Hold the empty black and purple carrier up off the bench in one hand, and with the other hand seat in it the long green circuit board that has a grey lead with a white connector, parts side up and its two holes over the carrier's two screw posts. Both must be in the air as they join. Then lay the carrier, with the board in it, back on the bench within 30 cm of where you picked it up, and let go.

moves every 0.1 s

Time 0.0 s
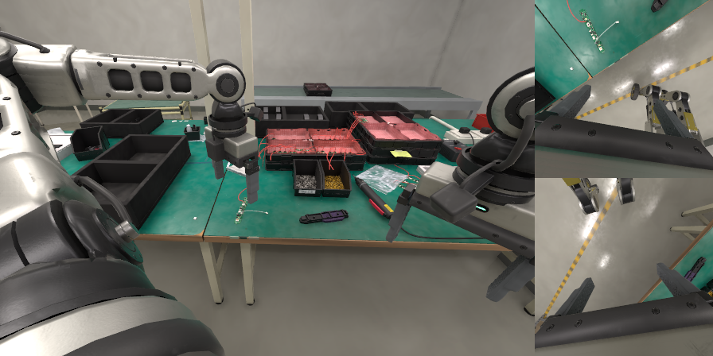C533 R557566298500600500432500574110e594522237 L482571349500600500568500426110e414511323

hold
R500503500 L500503500
R500510500e500509500 L500510500e500509500
R500518500e500518500 L500518500e500518500
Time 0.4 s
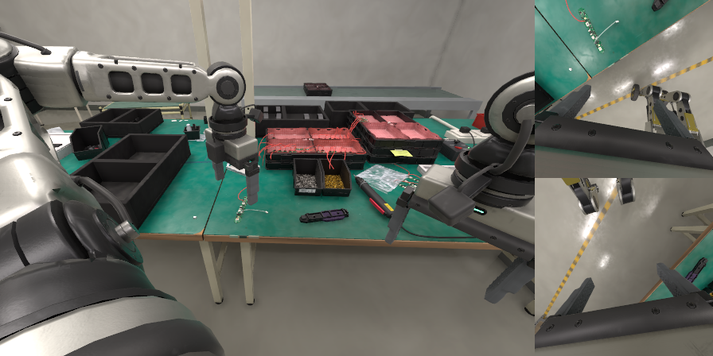C533 R557567298500600500432500574110e595521237 L482572349500600500568500426110e414510323

R500523500e500523500 L500523500e500522500
R500523500e500523500 L500523500e500522500
R500522500e500522500 L500522500e500522500
R500516500e499518500 L500516500e500520499
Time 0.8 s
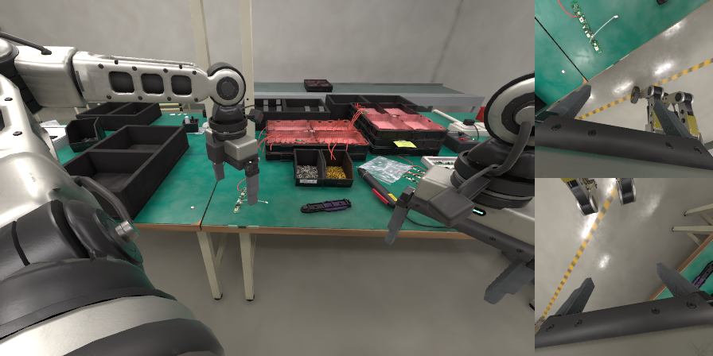C533 R557567298500600500432500574110e595521237 L482572349500600500568500426110e414510323

R500507500 L500507500
R500501500
hold
hold
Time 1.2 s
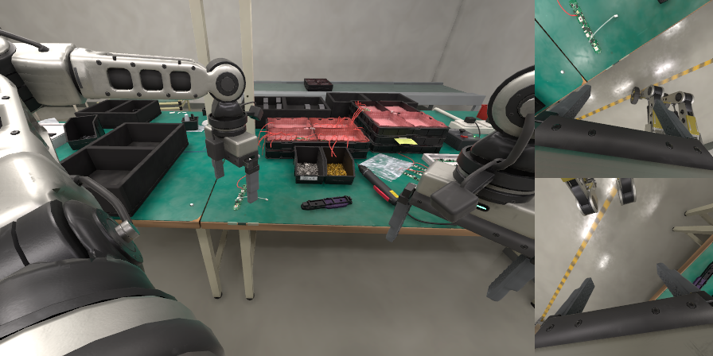C533 R557566298500600500432500574110e594521237 L482571349500600500568500426110e414511323

hold
hold
L501501500
L503503501499501498500
L505505503499501495500
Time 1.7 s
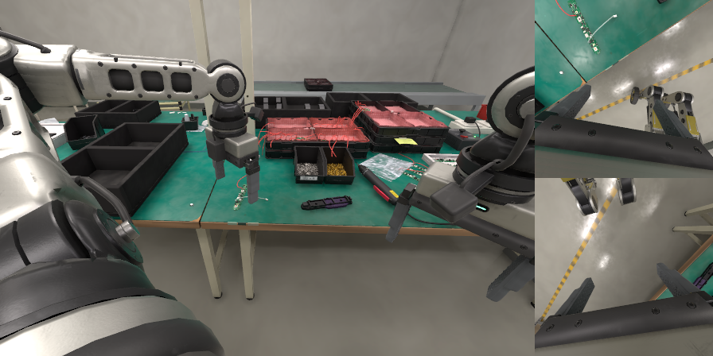C533 R557566298500600500432500574110e594521237 L482572349501600499567499426110e414511323

L509507504498502493500e496516503
L513508504498504491500e497522505
L518511505497505488500e497525505
L524513505497506486500e500529507
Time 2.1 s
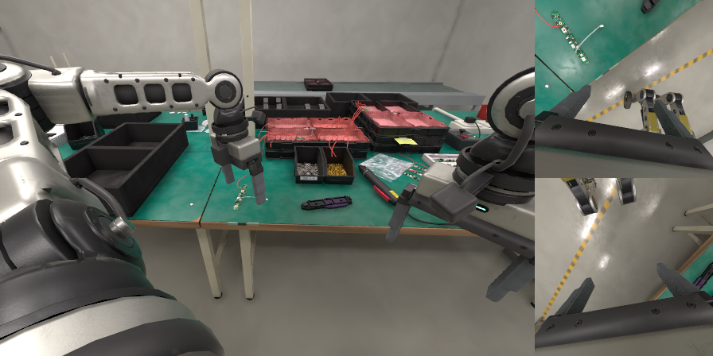C533 R557566298500600500432500574110e594521237 L488575351515599495562487423110e413520325

L530514505498508485500e505532510
L536514504498509484500
L540515502496506485500
L542517501493504487500e521535516
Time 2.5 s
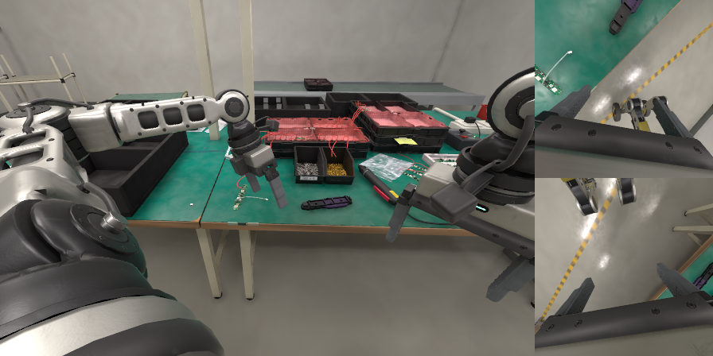C533 R557566298500600500432500574110e594521237 L503582352536593488549470418110e417535330

L547517499492504488500e526529516
L554514495493505489500e534525518
L557513491494507491500e540522518
L560510488496508492500e545517517
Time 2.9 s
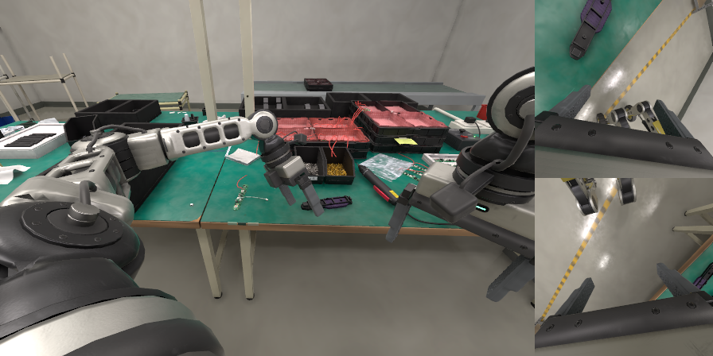C533 R557566298500600500432500574110e594521236 L525588350548584474536454419110e432547337

L562507485499509494500e549510516
L561504482502510496500e552502514
L558501483504511497500e554493512
L549501490506510501500e550487508
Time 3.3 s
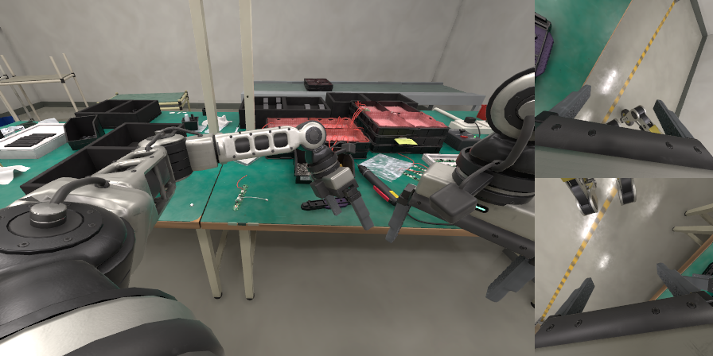C533 R557566298500600500432500574110e594521237 L552591343549581467519453414110e455549343

L538501500509507505500e548482505
L530498507511505508500e544475502
L511497525514505511500e534474500
L487495546516504515500e520478499
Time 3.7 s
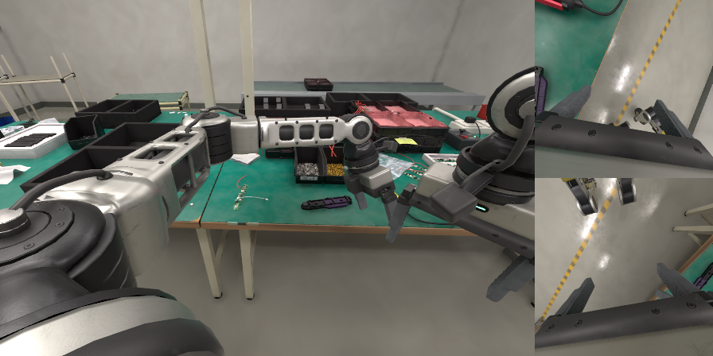C533 R557566298500600500432500574110e594521237 L564590347536591477515470406110e473539345

L471491554514502517500e511481499
L469487549512501516500e509484499
L471485540509501514500e508485499
L473485532507500513500e506485498
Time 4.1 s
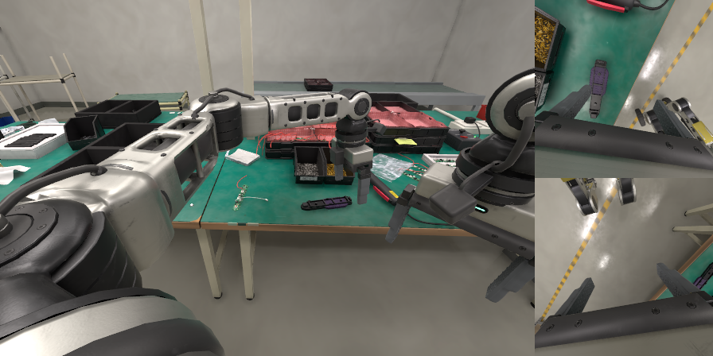C533 R557567298500600500432500574110e594522237 L552586368513599494516491402110e478532344

L477486525505499511500
L483488518504499508500
L488491511503500505500
L494496505
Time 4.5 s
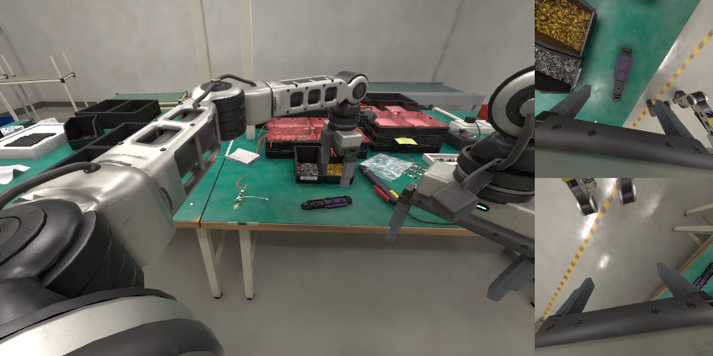C533 R557566298500600500432500574110e594521237 L544579376501600500518500402110e479527343

L498499502
hold
hold
R498500503498506504500 L500515500500500500460
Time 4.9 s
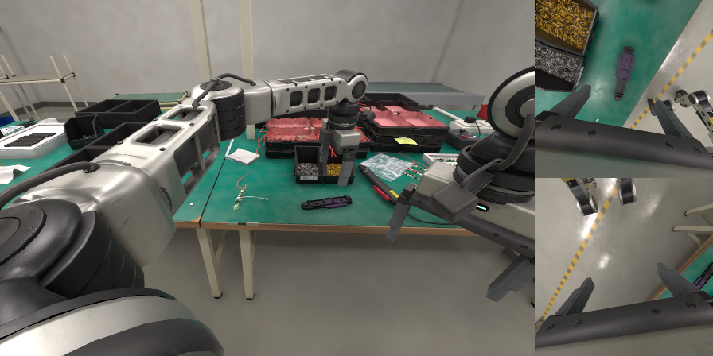C533 R557566298499600500433500574110e594521237 L543580377500600500518500402110e479527343

R497501506497513507500 L500527500500500501460
R496501507496515508500 L500521500500499501468
R495500506496515509500 L501506500
R495500506497516509500 L500500500
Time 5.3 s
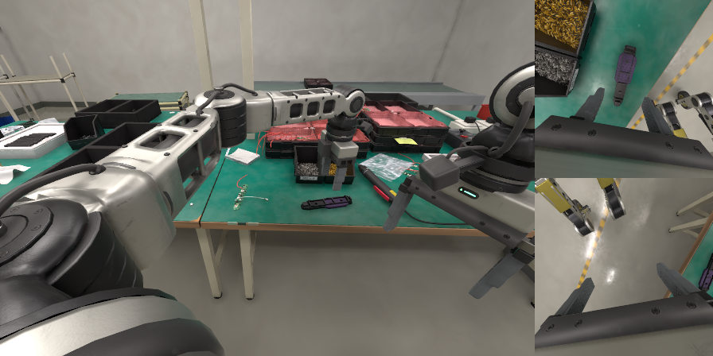C533 R555566301486599496452497588110e593524238 L543587377500600500518500402066e480530343

R496501507497516508500
R496501508497515508500
R496500508497515509500
R496500508497515509500
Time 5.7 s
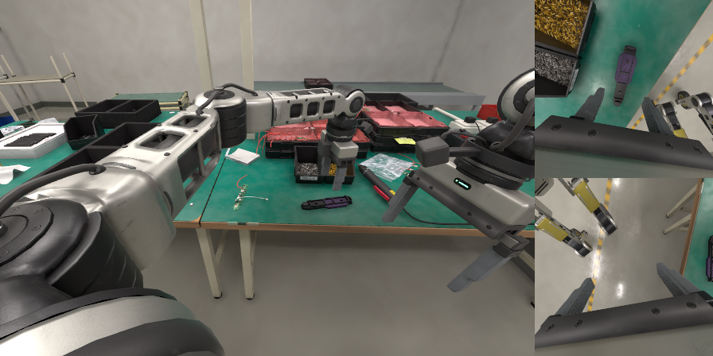C533 R554566304472596496474497597110e593526239 L543587377500600500518500402066e479531343

R496500508498515509496
R495500508499515509500
R496501508499515509490
R496500509500515509500
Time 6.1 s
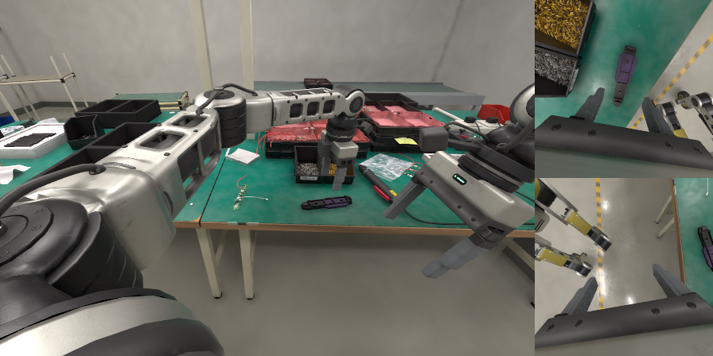C533 R552566308459591502497497600097e594530239 L543587377500600500518500402066e479530343

R496500509500515509489
R496500509501515509500
R496500510501515509490
R497500510502515509500
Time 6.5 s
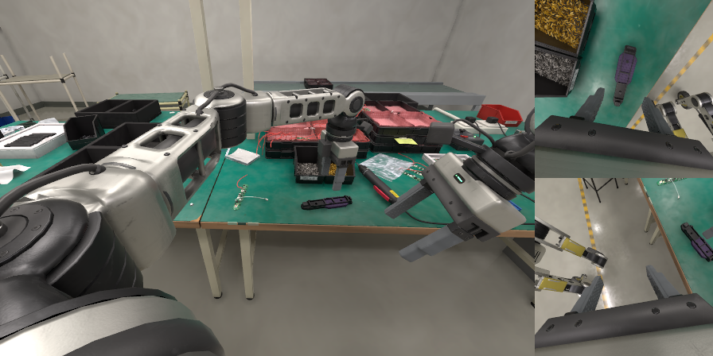C533 R550566312449585514521497598076e596534236 L543587377500600500518500402066e479530343

R497499510503515509490
R497499510503515509500
R497499510503515509490
R498500510504515509500
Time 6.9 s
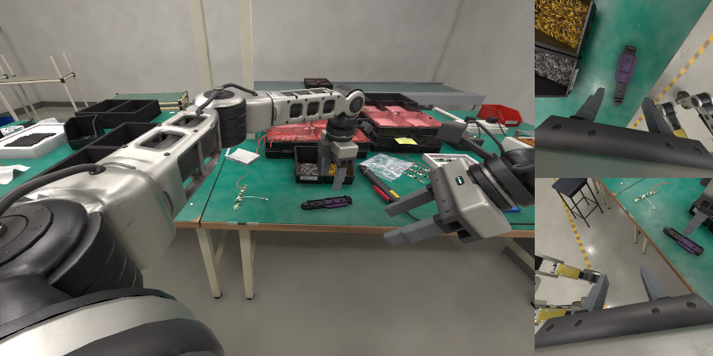C533 R549566316443576530543497590056e599538232 L543587377500600500518500402066e479530343

R498499510505515508496
R498499510505515508500
R498499511505515507500
R499500511505515507500
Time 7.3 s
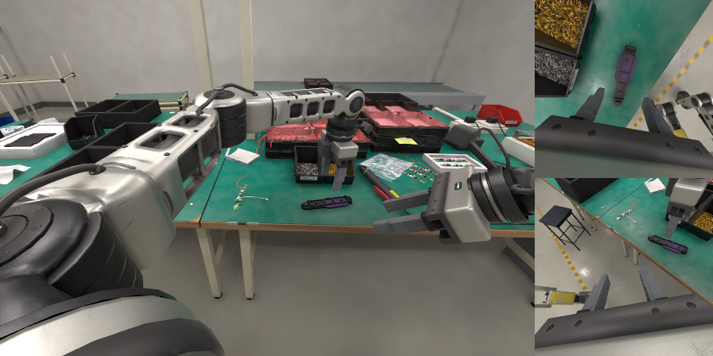C533 R548566321443567549563497578052e601542228 L543587377500600500518500402066e479531343

R499500511506515507500
R500500510507516506500
R500499510507516506500
R500498510507515506500
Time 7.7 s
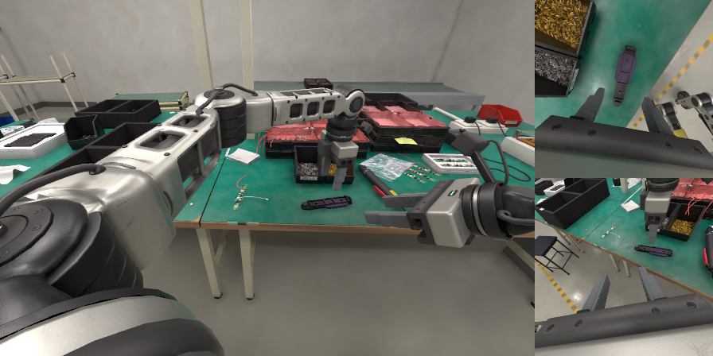C533 R548565325451556567580497560052e603545223 L543587377500600500518500402066e479531343

R500499510507515506500
R500499510508515506500
R500499510508515506500
R500499510507515506500
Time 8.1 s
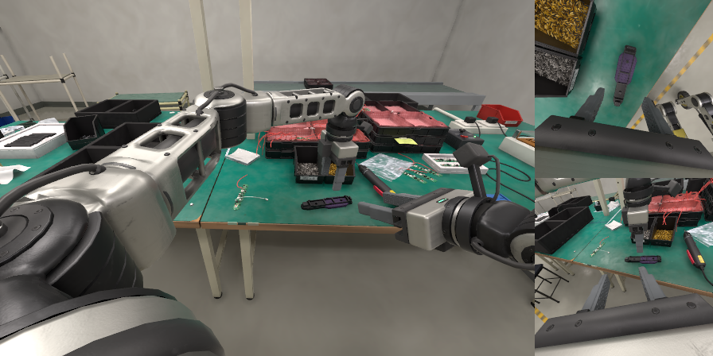C533 R548565330464543583591498541052e604548222 L543587377500600500518500402066e479531343

R500498509507514505500
R501498505505510503500e494517501
R501499502
hold
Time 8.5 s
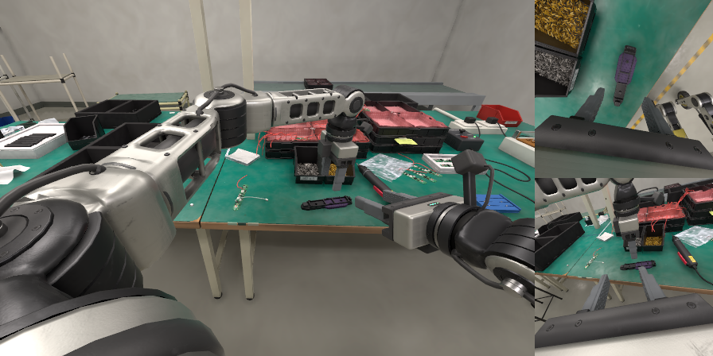C533 R548565332472537589595500530052e601555223 L543587377500600500518500402066e480531343

hold
L507511502
L514523504
L518528505
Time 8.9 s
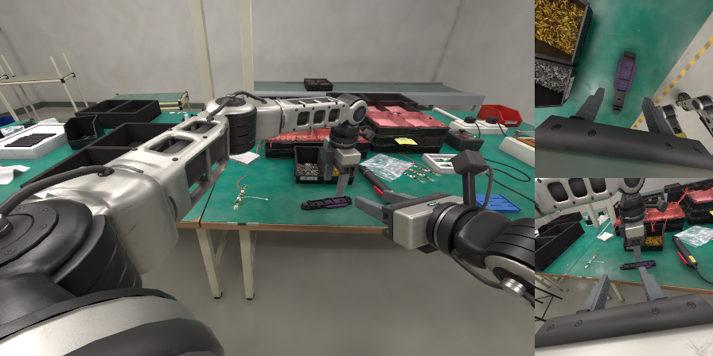C533 R548565332472537588595500530052e601555223 L547593378499600500518500402066e484533342

L517526505500501499500
L516525505
L513525504500500500500
L508522502
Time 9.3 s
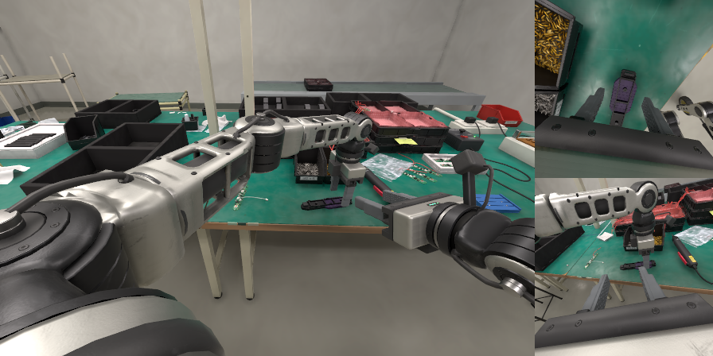C533 R548565332472537588595500530052e601555223 L553604380500600499518499402066e495540338

L503518501
L501512501
L501506500
L500502500
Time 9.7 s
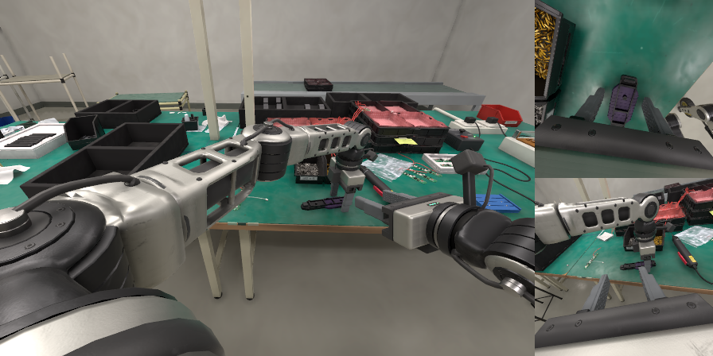C533 R548565332472537588595500530052e601555223 L554609380500600500518500402066e498543336

hold
hold
hold
L500500500500500500460
L500500500500500500460
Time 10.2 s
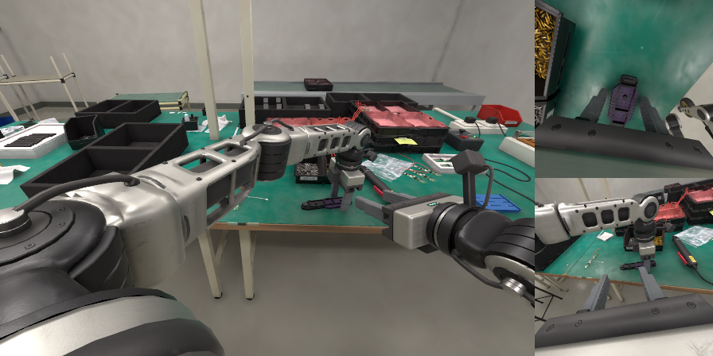C533 R548565332472537588595500530052e601555223 L554609380500600500518500402043e498543336

L500500500500500500460
L500500500500500500490
L500500500500500500490
L500500500500500500490
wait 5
L500486500
L500472500500499500500
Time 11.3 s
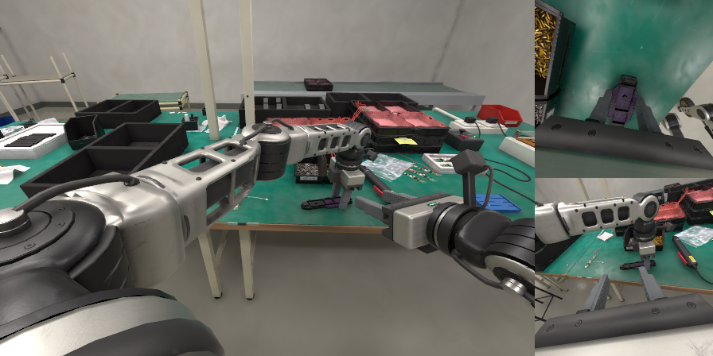C534 R548565332472537588595500530052e601555223 L554607380500600500518500402041e497542337

L498470499500496500500e493482506
L497477498500492500500
L496483497500489500500
L495486496500486500500
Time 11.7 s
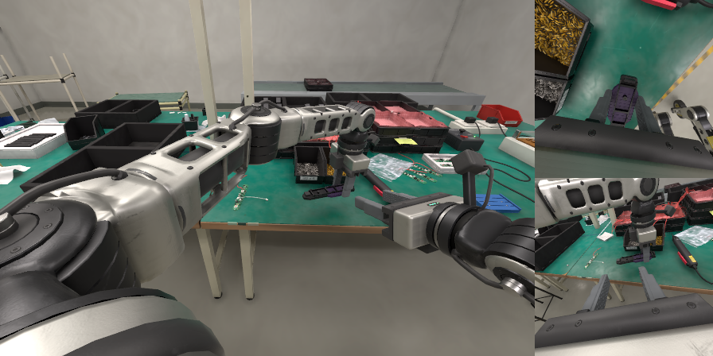C533 R548565332472537588595500530052e601555223 L553596379500600500528500404041e493535339

L494488495499483500500
L494489495499482500500
L494490495500482500500
L494490495500482500500
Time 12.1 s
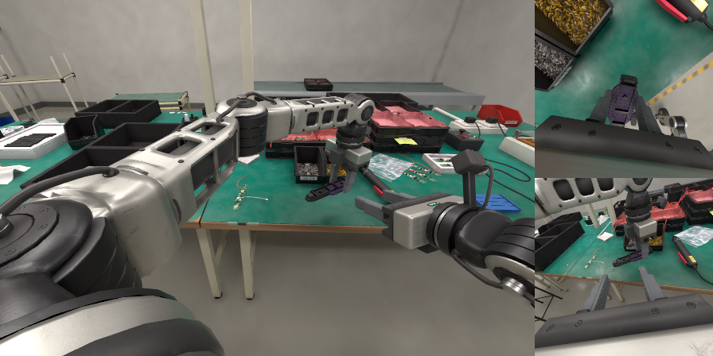C533 R548565332472537588595500530052e601555223 L550591377500600500553500415041e488533341

L493491495500482500500
L494491495500482500500
L494491495500482500500e489492502
L494491495500482500500
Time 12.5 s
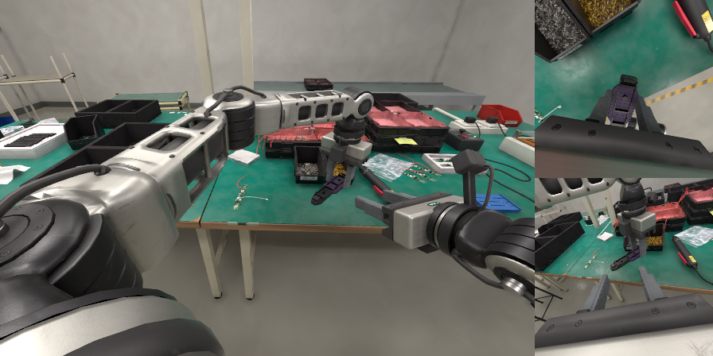C533 R548564332472537588595500530052e601555223 L547587375500600500574500432041e483530343

L494491495500482500500
L494491495499482500500
L494491496499482500500
L494491495500483500500
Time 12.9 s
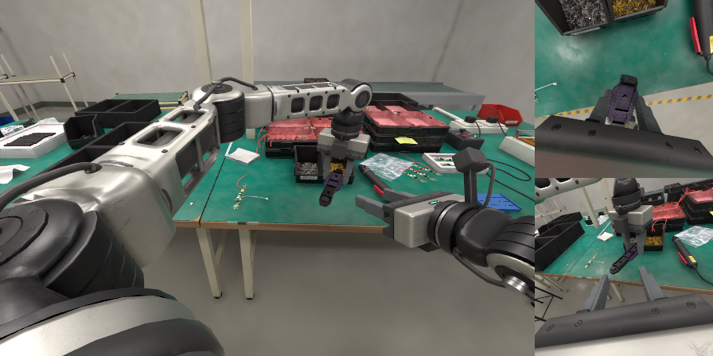C533 R548564332472537588595500530052e601555223 L545582373500600500589500455041e479528343

L494491495500482500500
L494491495500482500500
L494491495500482500500
L493491495500482500500
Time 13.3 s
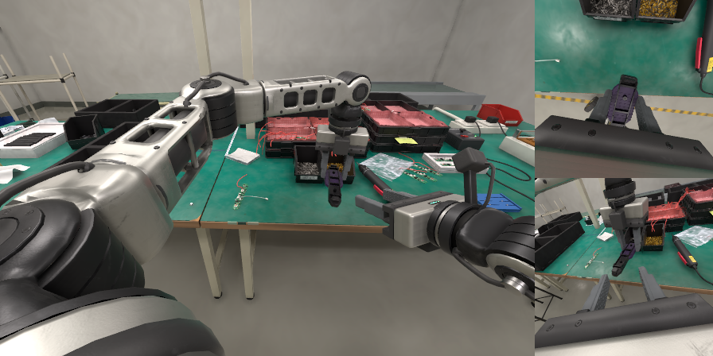C533 R548564332472537588595500530052e601555223 L542578371500600501598500481041e475526344

L494491495499482500500e491493500
L494491495499482500500
L494491495500483500500
L494492495500483501500
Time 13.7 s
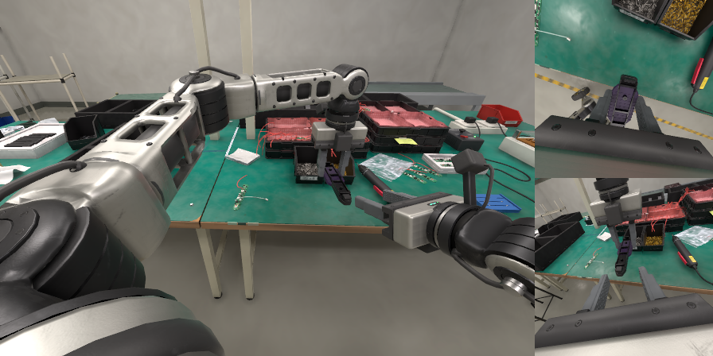C533 R548564332472537588595500530052e601555223 L539575368500600500600500508041e471524344

L494491495500482501500
L494491495500483500500
L496495497500490500500
hold
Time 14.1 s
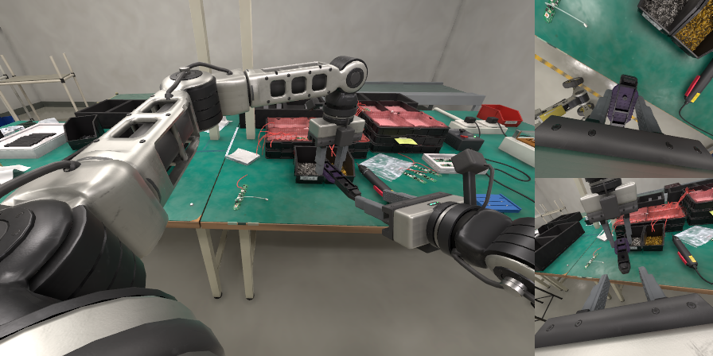C533 R548564332472537588595500530052e601555223 L537572367500600500595500530041e469523344

hold
L500500500500500500500
hold
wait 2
R496506514500499500500
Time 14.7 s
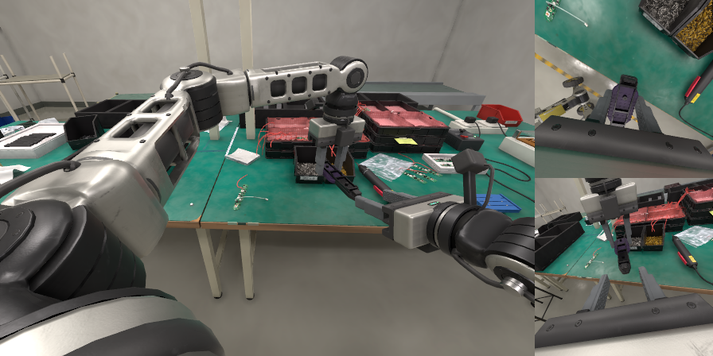C533 R548564332472537588595500530052e601555223 L537572367500600500595500530041e469523344

R491512527501499501500
R490514531501499501500
R491513528 L500500500
R492510524
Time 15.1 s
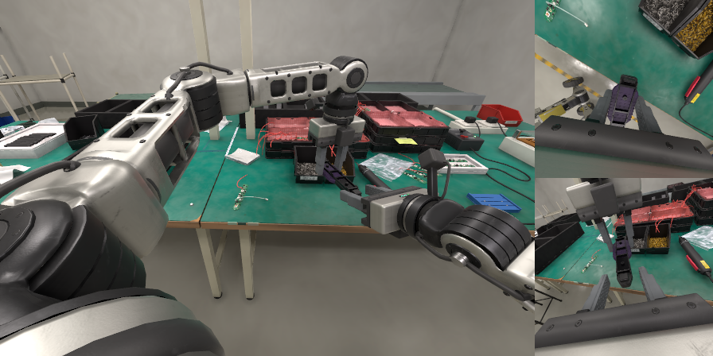C533 R544570344470536588595500532052e595557232 L537572367500600500595500530041e469523344

R493508519
R497505511
R499502505
hold
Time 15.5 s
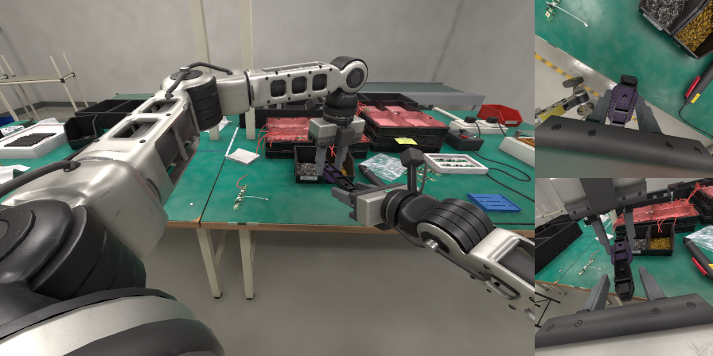C533 R543572349470536588595500532052e591557236 L537572367500600500595500530041e469523344

R500500501
R500500501500500500460
R500500500500500500460
R500500500500500500466
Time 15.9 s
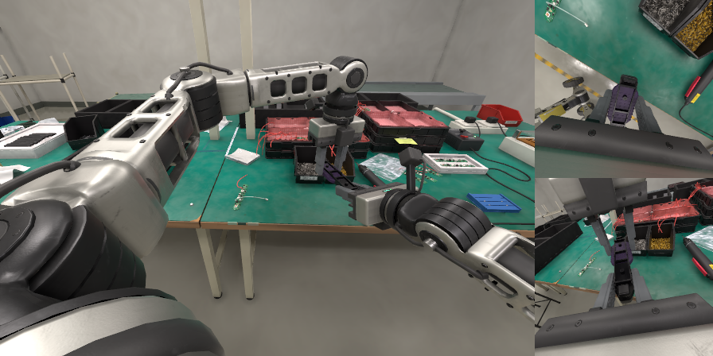C533 R543572350470536588595500532027e591557237 L537572367500600500595500530041e469523344

hold
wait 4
L500500500500499500526
hold
hold
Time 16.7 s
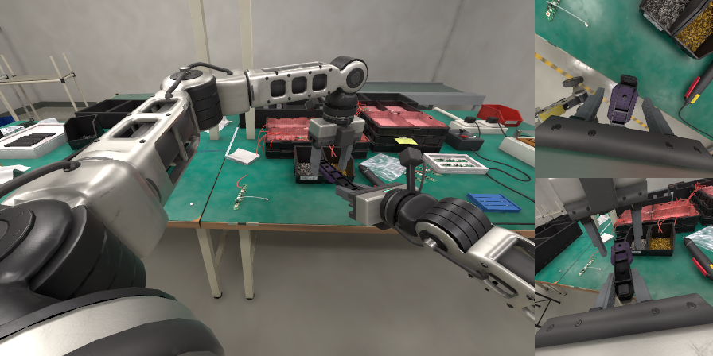C533 R542572350470536588595501532027e591557237 L537572367500600500595500531067e469523344

hold
L498494506
L495485516
L492478523
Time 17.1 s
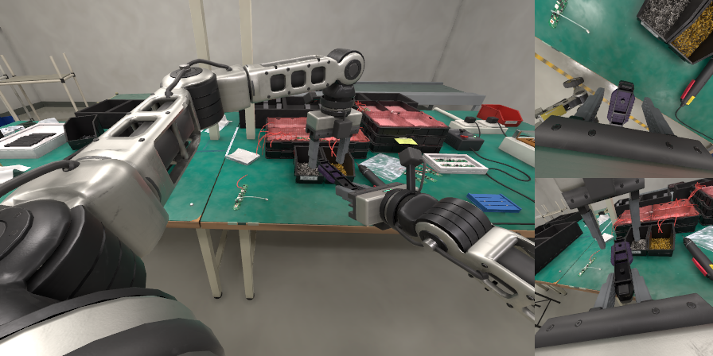C533 R542572350470536588595501532027e591557237 L536568371500600500595500531067e469522344

L491476525500501500500
L488481523499502500500
L482490520499503500500
L473503516497505499495e484501502
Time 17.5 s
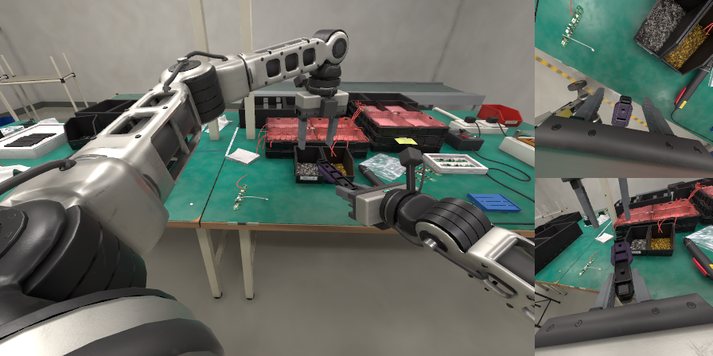C533 R542572350470536588595501532027e591557237 L529561381500600498596500527067e470520344

L465516511495508499500e473506502
L460526508495511500495
L458529507494511500500
L456529507494511500496
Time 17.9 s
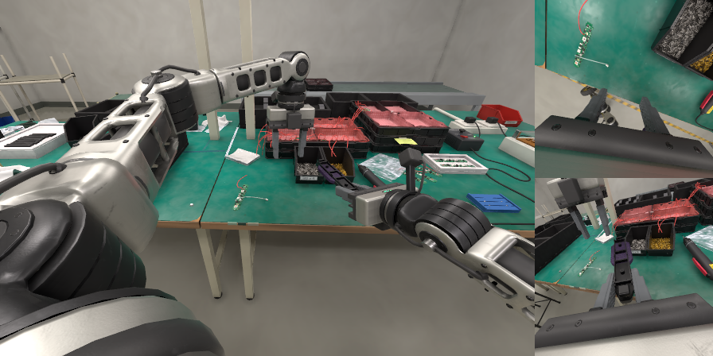C533 R542572350470536588595501532027e591557237 L511572384500599490599501512054e458525345

L456528507494511499500
L457528507494511499497
L457529507494511500500
L457529507494511500496
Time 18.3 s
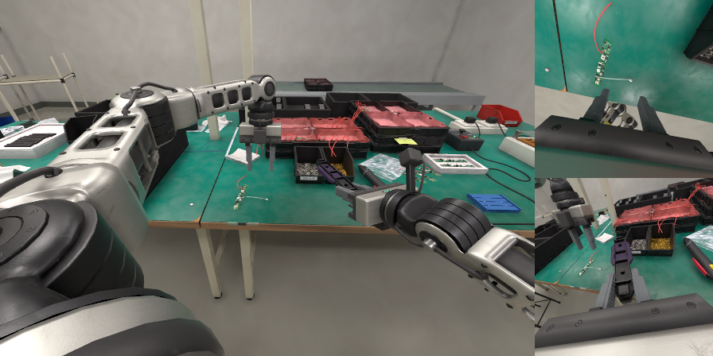C533 R542572350470536588595501532027e591557237 L495583387499598482600501497051e447530344

L457529507494511500500
L465530506495509500500
L478532504497506500500
L489525502498503500500
